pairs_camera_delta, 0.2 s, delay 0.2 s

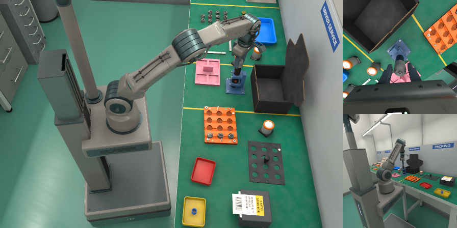R 318 -240 1468, -1 58 82, -65 62 -45, 42. Base. Camera 1229, 0 -58 -82

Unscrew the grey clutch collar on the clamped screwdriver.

position x=+0 y=+1 z=+0 rotation rx=-0.8 ry=+30.2 rz=+42.3 | base forward=+0 left=+0 turn_left=+0.0
